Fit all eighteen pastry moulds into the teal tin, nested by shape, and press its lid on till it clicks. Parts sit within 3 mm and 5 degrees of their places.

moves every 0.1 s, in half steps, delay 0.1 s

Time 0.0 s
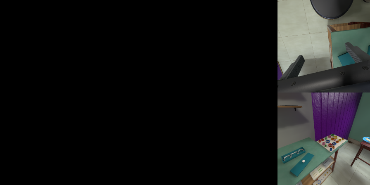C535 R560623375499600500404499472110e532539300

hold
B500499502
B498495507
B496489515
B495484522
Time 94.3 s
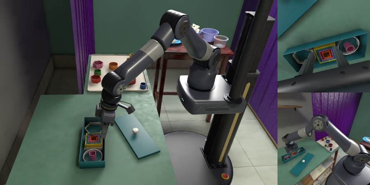C535 R476674431482598497513499401048e541577481

R542498599502494498500
R540498599500494500500
R540498599500494500500
R540498599502494498500
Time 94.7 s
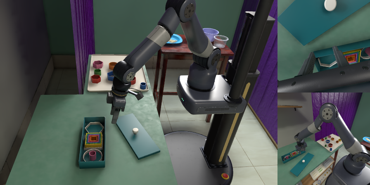C535 R485674453482598496518499402048e546564493

R540498599502494498500
R540498599502494498500
R540498597502492498500
R538498597500492498500
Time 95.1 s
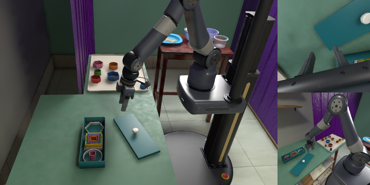C535 R493674474484599496523500403048e551555504

R538498597500494498500
R540498599502494498500
R540498597502494500500
R540500597502494500500
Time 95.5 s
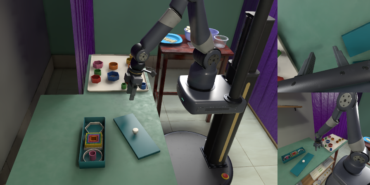C535 R501674496485599495528500404048e556549516

R538500597502494498500
R538500597502494498500
R538504597
R538508595500496500500
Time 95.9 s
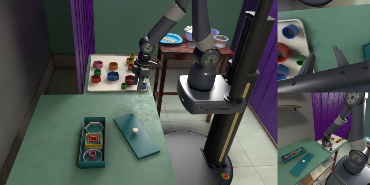C535 R509674517485599495532500405048e562545526

R535512585
R528514568502498500500
R518514549
R510510529502498498500
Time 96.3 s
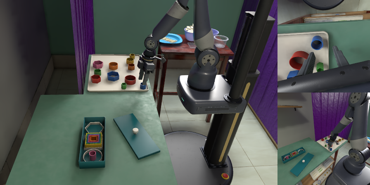C535 R516677534486599494534500406048e564544534

R505504514
hold
hold
hold
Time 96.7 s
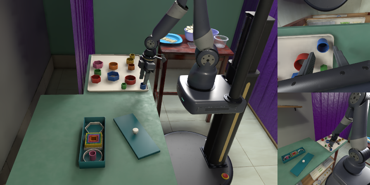C535 R517678537486599495535500406048e563545535

hold
R500500500
R500502498
hold
hold
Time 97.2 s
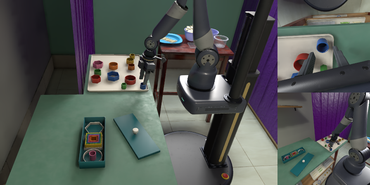C535 R517678537486599495535500406048e563545535

hold
R504508502
R506516505
R504524504500500502500
R502526502
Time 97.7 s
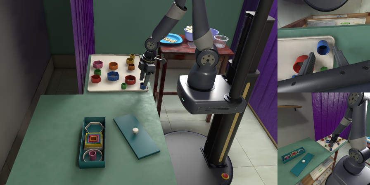C535 R517681537486599495535500406048e561546536

R500522500
R500512502
hold
R500500500
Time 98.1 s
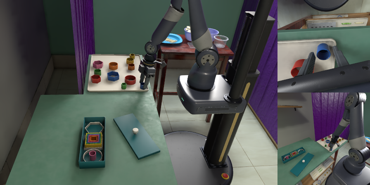C535 R518685537486599495535500406048e556548537

hold
R500500500498500500476
hold
hold
hold
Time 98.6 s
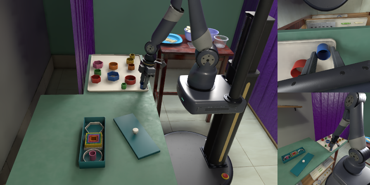C535 R517685537486599494535499406034e555548537

hold
hold
R500492502
R500480502
R500462496
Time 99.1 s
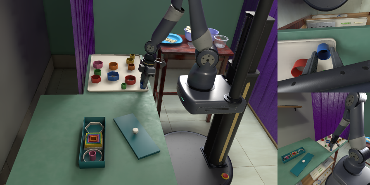C535 R517684538486599494535499406033e556548537

R497444490
R490442471
R477454440
R465470415500500500500
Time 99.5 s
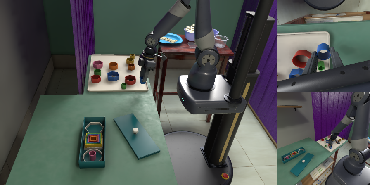C535 R516672533485599494535500406033e567543534

R460484403
R462492401
R462498403
R462500403
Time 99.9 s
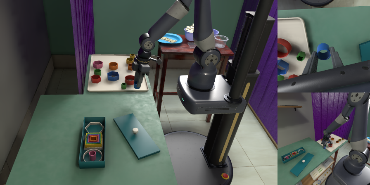C535 R508669512486599495535500406033e566544526

R462502401
R462500403
R460500403
R460500403
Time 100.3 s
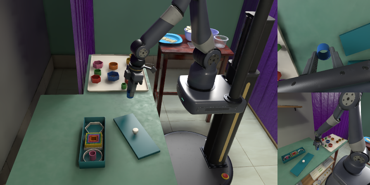C535 R499669490486599495535500406033e559547516

R462500401
R462500403
R462500405498498502500
R462500405
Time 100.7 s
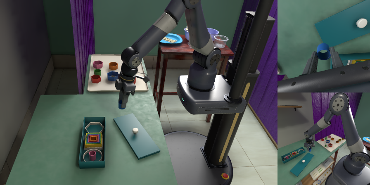C535 R491669468486599495535500406033e553554505

R462500403
R462500403
R462500405
R462498407
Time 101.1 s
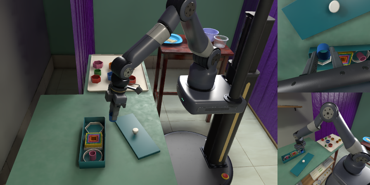C535 R482669446486599495536500407033e546563494

R462498405
R462502405
R462508405
R465514411
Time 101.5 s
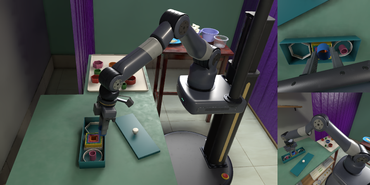C535 R474670424486599495536500407033e540577482

R470518424
R477518444
R485512467
R493506485
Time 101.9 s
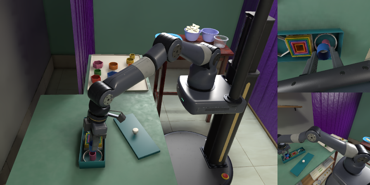C535 R468674409486599495536500407033e535597471

R498502494
hold
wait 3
R502496502
R504496504
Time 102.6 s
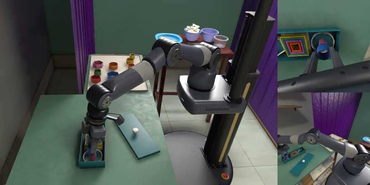C535 R467675407485599494536500407033e534601470

R504496504
hold
hold
hold
R500500502
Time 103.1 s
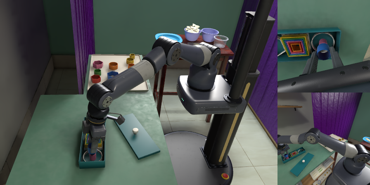C535 R468675407485599494536500407033e534600470

R500504502
R502508502
R502508502
R502510502
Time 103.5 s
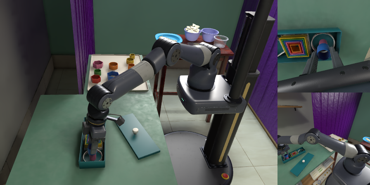C535 R468676407485599494536500407033e534601470

R500510502
R502510502
R502508502
R502508502
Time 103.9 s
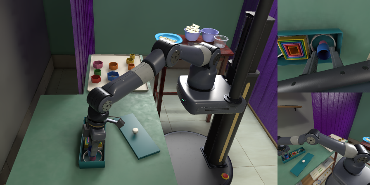C535 R468679407485599494536500407033e534602470

R502508502
R502508502
R502508502
R502510502
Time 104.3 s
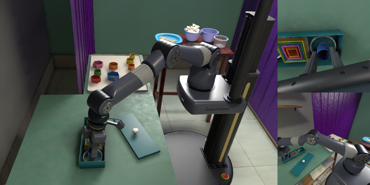C535 R468681407485599494536500407033e534603469

R500510502
R500508504
R502508504
R502506502
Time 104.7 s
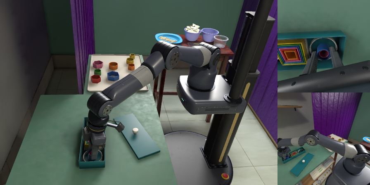C535 R468684407485599494536500407033e534604469

hold
hold
hold
R502498502500500500510
R502498502500500500508
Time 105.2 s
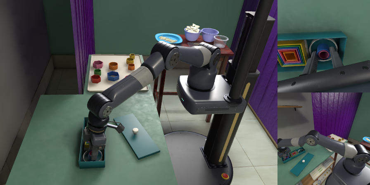C535 R468684407485599494536500407033e533604469

hold
hold
R502492502
R502480502
R501466508
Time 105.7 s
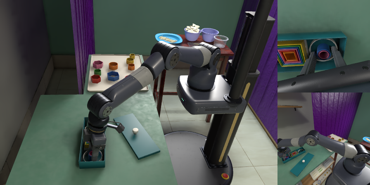C535 R468684407485599494536500407041e534604469

R501456518
R501458540
R500472570
R499482592500502500515
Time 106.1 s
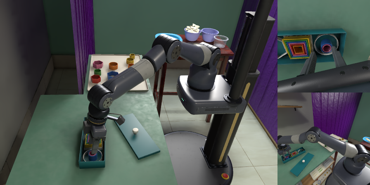C535 R468676411485599494536500407041e535596472

R500488602
R501492606
R499496608500502500500
R499496608500504500500
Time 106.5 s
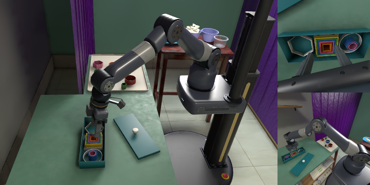C535 R467674433485599494535500406056e535580484

R499496608502504500500
R499496606502504500500
R496498605500504500500
R497498607500504500500
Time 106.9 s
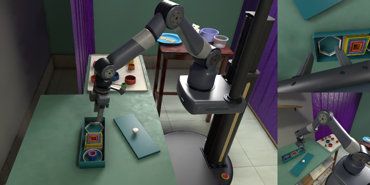C535 R466674456485599495533500405056e536571496

R498498604500504500500
R497498607500504500500
R494498605502504500500
R495498609502506500500
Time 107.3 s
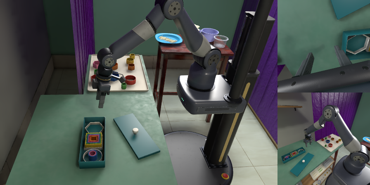C535 R465674479485599494530499405056e536565508

R493498607500506502500
R492498605500506502500
R492498605
R491498607500504500500
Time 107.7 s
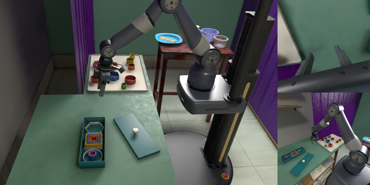C535 R462674502484599495526500403056e535562519

R488498605500506500500
R488500603
R486500605502504500500
R484498604502504500500
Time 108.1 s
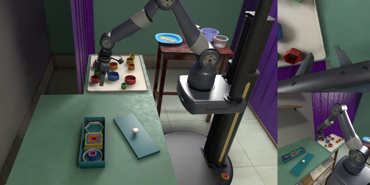C535 R459674525484599495523499403056e534562530

R484498602500504500500
R480500602500504500500
R476500600
R475506592502502502500
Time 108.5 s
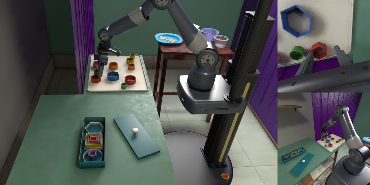C535 R455674548484599496520499402056e531566541

R476512580502504502500
R480516556
R489516533
R495510516500500500500
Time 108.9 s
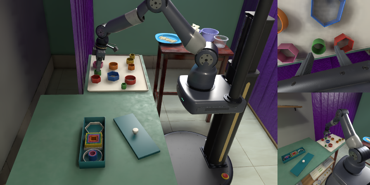C535 R450676565483598497518500402056e527572549

hold
hold
hold
hold
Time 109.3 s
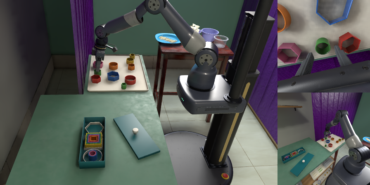C535 R448678568483599497518500402056e526574551

hold
R502500498
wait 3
R502506502
R500516504
